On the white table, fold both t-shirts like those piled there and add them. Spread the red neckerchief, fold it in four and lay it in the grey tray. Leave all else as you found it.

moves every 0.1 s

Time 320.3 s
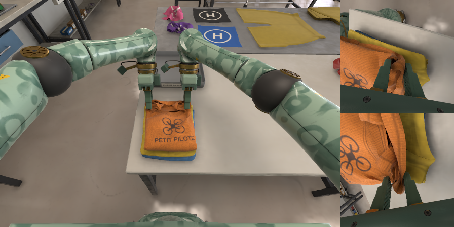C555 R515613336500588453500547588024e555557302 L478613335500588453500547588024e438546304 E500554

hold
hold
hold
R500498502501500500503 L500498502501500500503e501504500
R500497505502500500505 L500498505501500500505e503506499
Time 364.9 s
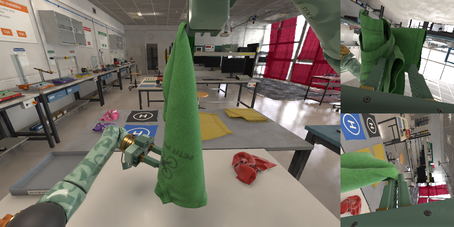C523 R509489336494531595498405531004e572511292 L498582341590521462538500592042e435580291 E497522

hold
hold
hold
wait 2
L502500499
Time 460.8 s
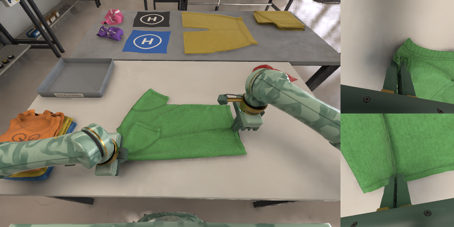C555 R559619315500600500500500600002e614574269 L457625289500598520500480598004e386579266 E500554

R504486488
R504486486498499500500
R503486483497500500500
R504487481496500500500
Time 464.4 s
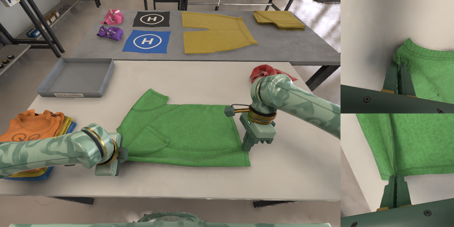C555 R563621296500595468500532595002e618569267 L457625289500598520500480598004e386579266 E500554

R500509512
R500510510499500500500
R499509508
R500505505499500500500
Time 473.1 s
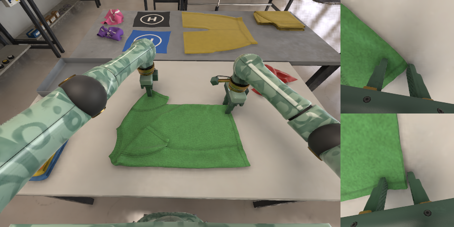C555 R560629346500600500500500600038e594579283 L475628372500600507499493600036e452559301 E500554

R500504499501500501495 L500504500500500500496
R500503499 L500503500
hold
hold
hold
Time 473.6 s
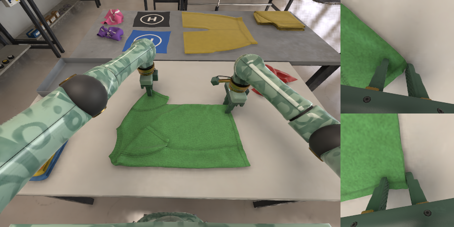C555 R560629346500600500500500600033e594579282 L475628371500600507500493600032e453558300 E500554

hold
L500504500
hold
R500504500
L500503501
hold
R500503500
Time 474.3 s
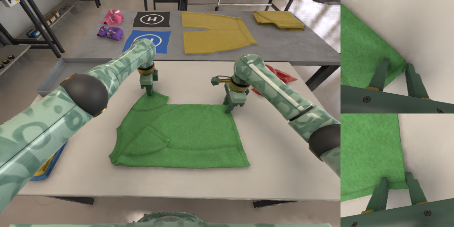C555 R560629346500600500500500600033e594579283 L475628372500600507500493600032e453558301 E500554

hold
L500504500
hold
R500504500 L500503500
hold
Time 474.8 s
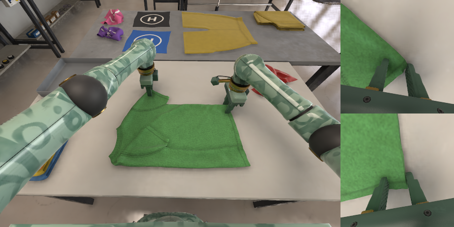C555 R560629346500600500500500600033e594579283 L475628371500600507500493600032e452558301 E500554

hold
R500503500 L500504501
hold
hold
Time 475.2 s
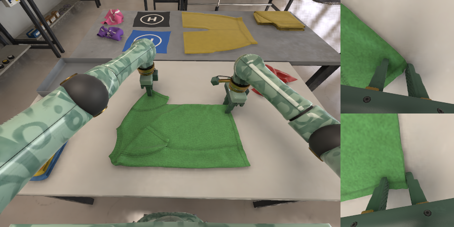C555 R560629346500600500500500600033e594579283 L475628372500600507500493600032e454558301 E500554

hold
R500504500 L500503500
hold
hold
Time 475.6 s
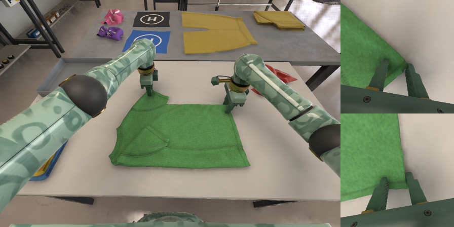C555 R560629346500600500500500600033e594579283 L475628371500600507500493600032e452558300 E500554

L500504501
R500503500
hold
hold
R500504500
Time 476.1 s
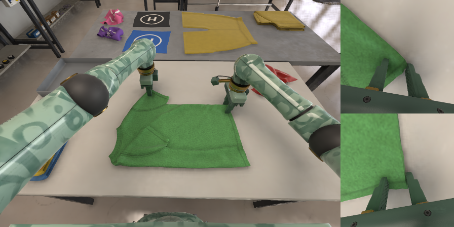C555 R560629346500600500500500600033e594579283 L475628372500600507500493600032e454558301 E500554

L500503500
hold
hold
R500503500 L500504501
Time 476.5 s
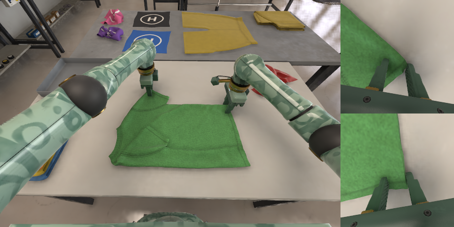C555 R560629346500600500500500600033e594579283 L475628371500600507500493600032e452558301 E500554

hold
hold
R500504500
L500503500
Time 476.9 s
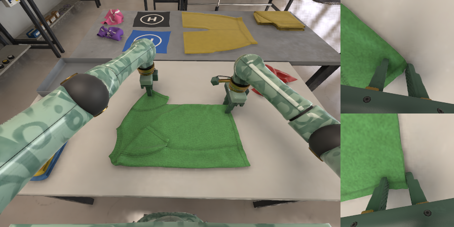C555 R560629346500600500500500600033e594579283 L475628372500600507500493600032e454558301 E500554

hold
hold
L500504501
R500503500
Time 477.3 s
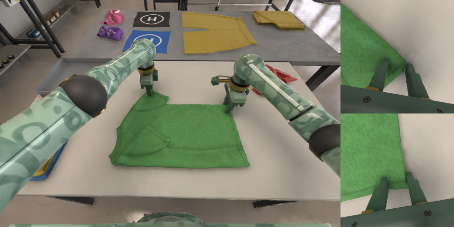C555 R560629346500600500500500600033e594579283 L475628372500600507500493600032e453558301 E500554

hold
R500504500
hold
L500503500
hold
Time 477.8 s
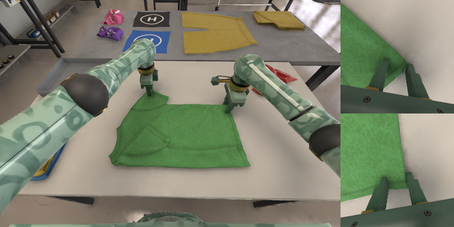C555 R560629346500600500500500600033e594579283 L474628371500600507500493600032e453558301 E500554

hold
R500503500 L500504501
hold
R500504500500500500494 L500504500501500500494
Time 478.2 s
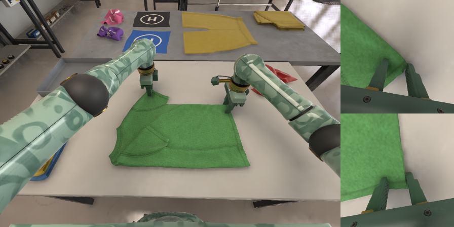C555 R560629346500600500500500600033e594579283 L474628372500600507500493600032e454558301 E500554

hold
hold
hold
hold
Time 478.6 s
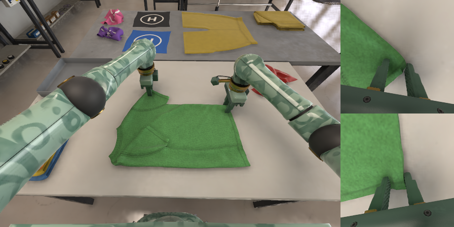C555 R560629346500600500500500600027e594579283 L475628371500600507500493600027e451559301 E500554

hold
R500503500500500500494 L500503501500500500495
hold
L500504501
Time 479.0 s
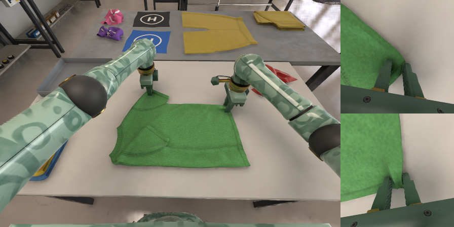C555 R560629346500600500500500600021e594579283 L475628371500600507500493600022e452559300 E500554

R499504500
R500504501501500500495 L499503500500500500494
hold
R500504500500500500494 L500504501500500500495
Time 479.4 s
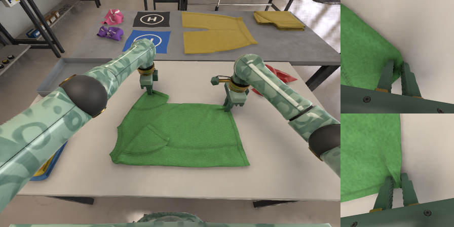C555 R560629346500600500500500600017e594579283 L475628371500600507500493600016e453558300 E500554

hold
R500503500500499500497 L500504500501499500497
L499503500
R499504500 L499503500500500500497
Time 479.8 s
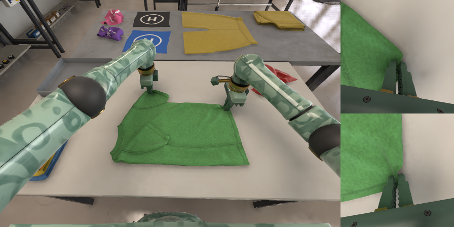C555 R560629346500600500500500600006e594579283 L475628372500600508499492600006e451559300 E500554

R500504500 L500504500
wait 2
R500503500
hold
R500504500
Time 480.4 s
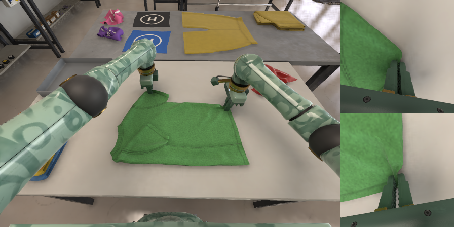C555 R560629346500600500499500600006e594579283 L475628372499600507500493600003e453558300 E500554

L500503500
hold
hold
R500503500 L500504500
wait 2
R500504500 L500503500
hold
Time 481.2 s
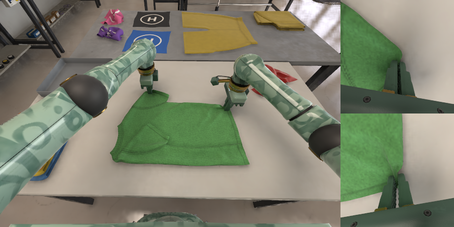C555 R560629346500600500499500600006e594579283 L475628372499600507500493600003e453558301 E500554

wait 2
L500504500
R500503500
hold
R500504500
L500503500
hold
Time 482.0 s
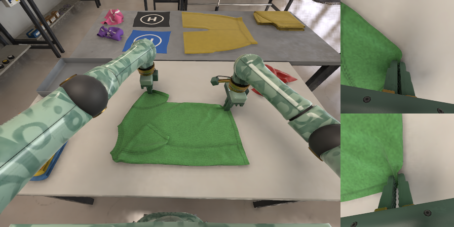C555 R560629346500600500499500600006e594579283 L475628372499600507500493600003e453558301 E500554

hold
R500503500 L500504500
hold
hold
R500504500 L500503500
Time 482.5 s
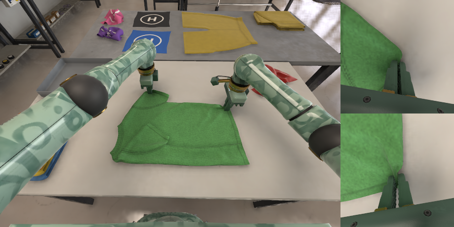C555 R560629346500600500499500600006e594579283 L475628372499600507500493600003e453558301 E500554

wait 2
L500504500
hold
R500503500
L500503500
R500504500
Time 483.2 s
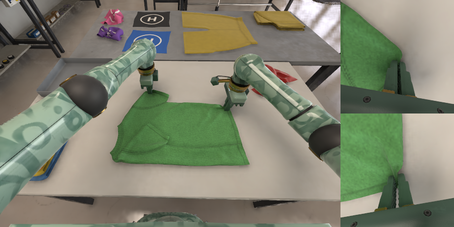C555 R560629346500600500499500600006e594579283 L475628372499600507500493600003e453558300 E500554

hold
L500504500
hold
R500503500
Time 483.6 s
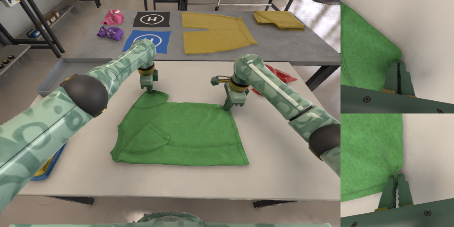C555 R560629346500600500499500600006e594579283 L475628372499600507500493600003e453558301 E500554

hold
R500504500
L500503500
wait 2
L500504500
R500503500
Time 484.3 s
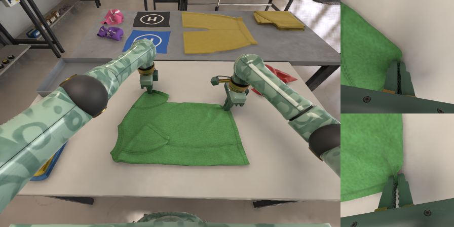C555 R560629346500600500499500600006e594579283 L475628372499600507500493600003e453558301 E500554

hold
R500504500
L500503500
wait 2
L500504500
R500503500
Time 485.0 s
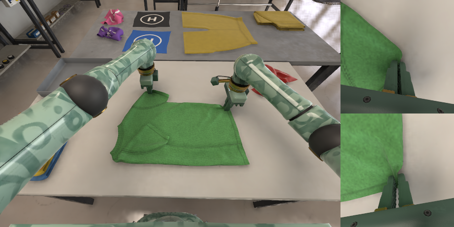C555 R560629346500600500499500600006e594579283 L475628372499600507500493600003e453558301 E500554

hold
L500503500
hold
hold
hold
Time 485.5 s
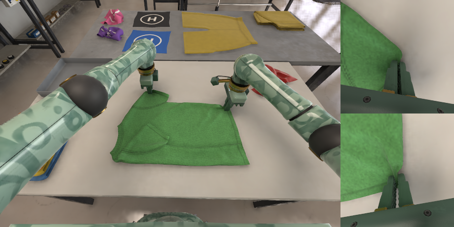C555 R560629346500600500499500600006e594579283 L475628372499600507500493600003e453558300 E500554

R500501500501500500500 L500496499
R500498499503500500500 L499488498
R500495499503501500500 L499482497499500499500
R500493498503501500500 L499479496
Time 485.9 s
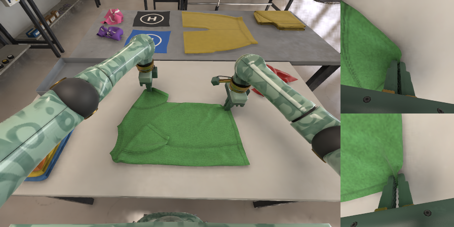C555 R560628345500600503500497600006e596579281 L474623371500600507500493600003e447560300 E500554

R500492498504500500495 L500479494
R500492498504500500500 L500480493499500500500
R500492497503500500500 L500481492
R500492497503500500500 L499481492
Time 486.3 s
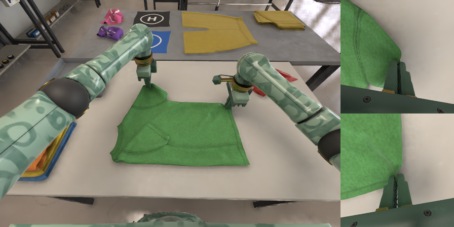C555 R560624344500600508500492600004e598579280 L474614368500600506500494600003e441561301 E500554

R500493497504500500500 L500481491
R500492496504500500500 L500481490
R500493495504500500500 L500481487500500500500
R500493495504500500500 L499481485501500500500
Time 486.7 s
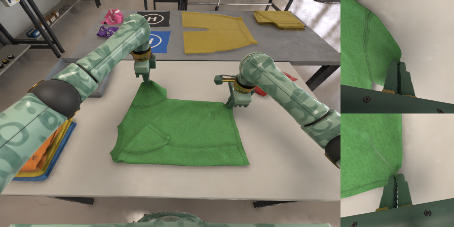C555 R560621343500599514500486599004e601578278 L474606363500600507500493600003e435562300 E500554

R500493494504500500500 L499481482501500500500
R500492493504500500500 L500481480501500500500
R500493493504500500500 L500483479501500500500
R500494492504500500500 L500485478501500500500
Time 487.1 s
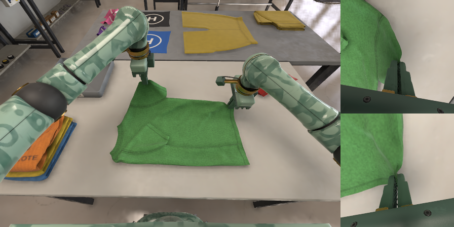C555 R560618341500598520500480598004e604578275 L474599355500600510500490600003e427563299 E500554

R500494492504500500500 L500487477502500500500
R500494492505500500500 L500489476
R500495492505500500500 L500490475501500500500
R499497491505500500500 L500491474501500500500
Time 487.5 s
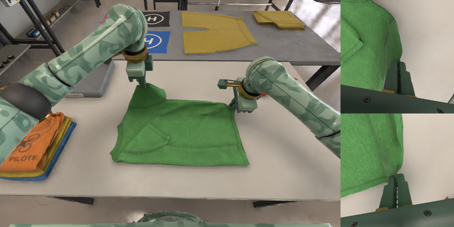C555 R560617338500597526500474597004e608578272 L474595347500599513500487599003e419562298 E500554

R500496491504500500500 L500491473501500500500
R500497490504500500500 L500493472501500500500
R500497490505500500500 L500495472501500500500
R500498490505500500500 L501497472501500500500
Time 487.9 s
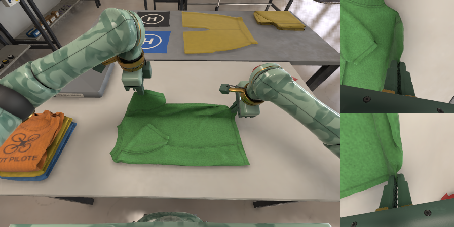C555 R560615333500594533500467594004e611579267 L474592334501599516500484599003e412559296 E500554

R500499490504500500500 L501500472501500500500
R500500490504500500500 L500502472502500500500
R500501490505500500500 L500504472e491502495
R501501490505500500500 L501505472501500500500e493503495
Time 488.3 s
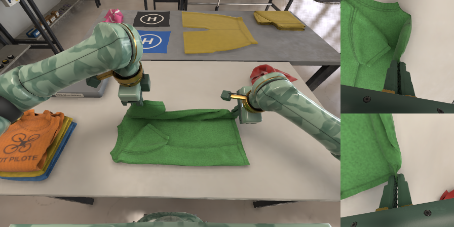C555 R560615329500592539500461592004e614579263 L474593322501598518500482598003e407559295 E500554

R500501490505500500500 L501506473501500500500e494503496
R500501491505500500500 L500506474502500500500
R500502491505500500500 L500508475502500500500
R500502492505500500500 L500509476502500500500
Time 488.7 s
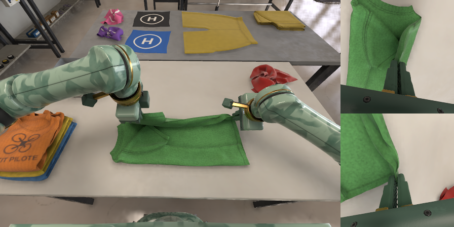C555 R560616325500589545500455589004e616580258 L474596311501598522500478598003e404560293 E500554

R500503492505500500500 L500511477
R500503492505500500500 L500513478501499500500
R500504492504500500500 L500515479502499500500e500512495
R500505492504500500500 L500516481502500501500e501515494
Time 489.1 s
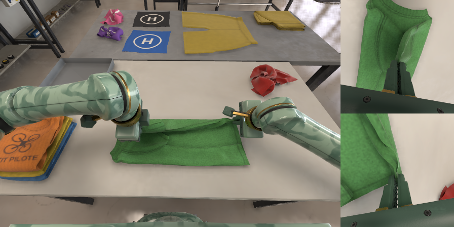C555 R560618322500586551500449586004e618580253 L474602302501597524499476597003e403563291 E500554

R500505494505500500500 L500517484502500501500e501515494
R500505495505500500500 L500518486502500500500
R500506495505500500500 L500518488502500500500
R499505496505500500500 L500517490502500500500
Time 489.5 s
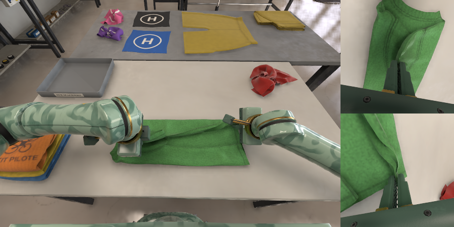C555 R560620320500582557500443582004e620581249 L475609297500596526499474596003e404570288 E500554

R500505496504500500500 L501517491502500500500
R500506497504500500500 L500518492502500500500
R500506498504500500500 L500519493502500500500
R500506497504500500500 L500519494502500500500
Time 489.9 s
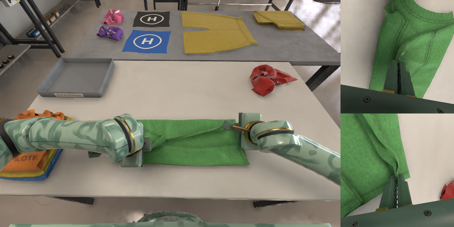C555 R560623319500579561500439579004e620582246 L475617294500596529499471596003e404576284 E500554

R500506498504500500500 L500518496502500500500
R500506498504500500500 L500517497502500500500
L499511498
hold
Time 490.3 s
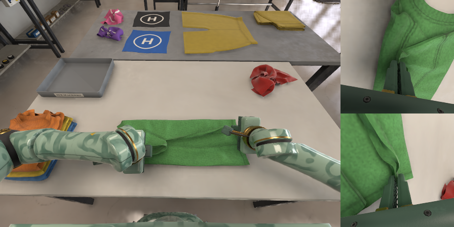C555 R560625319500577564500436577004e620582243 L475623293500595531499469595003e403581280 E500554

hold
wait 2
R500500500501500500510 L500500500500500500510
R500500500501500500503 L500500500500500500504
R500499499500500500506 L500499501500500500497e501503498
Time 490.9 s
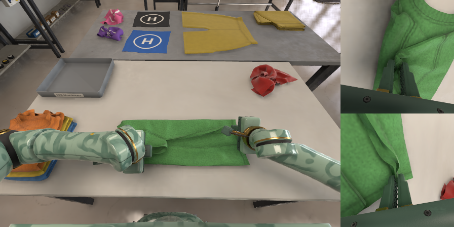C555 R560625319500576565500435576004e620582243 L475623293500595531499469595004e403581280 E500554

R500499498
R500499498500500500512 L500500501499500500505
L500500501
R500499498500500500504 L500499502499501500503
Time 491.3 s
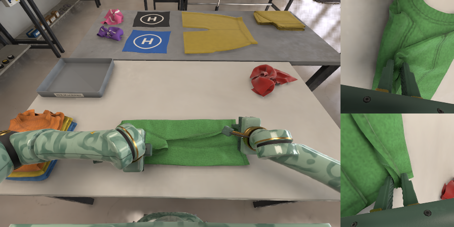C555 R560625318500577564500436577016e621582243 L475623294500595530499470595015e403582279 E500554

hold
L500499501
R501500499
hold
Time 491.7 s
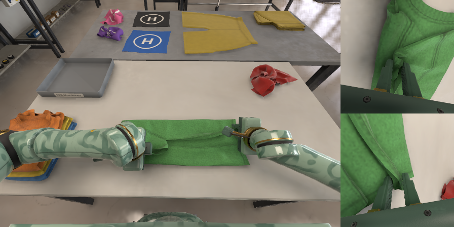C555 R560625318500577564500436577020e621582243 L475622294501596529500471596018e403582280 E500554

L500500500
hold
R499498499500500499503 L500499499500500500503
R500494494498500499500 L500494498498500501500
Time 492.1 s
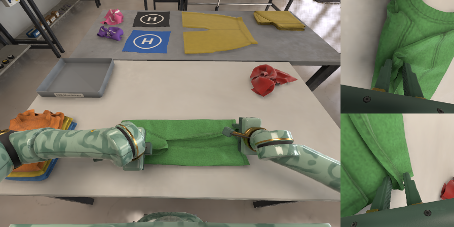C555 R560624317500577564500436577023e621582243 L475622294500596529500471596021e403582280 E500554

R500490489495500500500 L499488496496500501500
R501486487493500500500 L499484496495499500500
R501485488492500500503 L499483497495500500505
R502484488491503501500 L500483498495502501500
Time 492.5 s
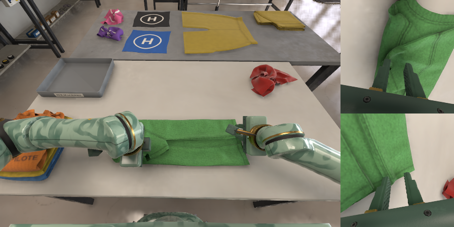C555 R561619312500583556500444583026e622579244 L474616293500597522500478597026e403576284 E500554

R502483489490505503500 L500483499495504501500
R503483489489507503500 L501482501495506501500
R503483489489507503505 L501482504495508501505
R503484490489507503500 L502482506495509501500
